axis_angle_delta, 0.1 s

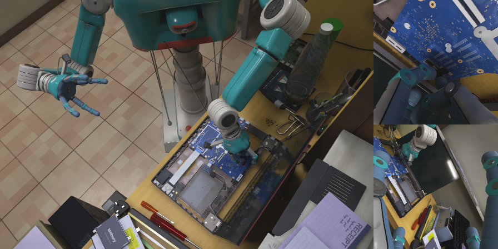R 433 -288 260, 43 90 -7, 88 -41 24, 126, tips 0 -73 123, 72 0 123, 0 72 123, -72 0 123. L 594 149 38, 30 30 -90, -63 -64 -43, 0, tips 0 -23 85, 8 0 123, 0 -36 123, -8 0 123. Camera 891 16 870, -47 -5 -88, 9 99 -10

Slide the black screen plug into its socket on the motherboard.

right position: 0.0 0.0 0.0; rotation: 0.30 -0.95 0.07 0.1
left position: 0.9 -0.1 -0.4; rotation: 0.03 -0.04 -1.00 0.3; gripper: 0.0; thumb: 0.0 0.0 -0.1; index: -0.8 0.0 -0.4; middle: 0.0 0.0 0.0; ring: 0.9 0.0 -0.5
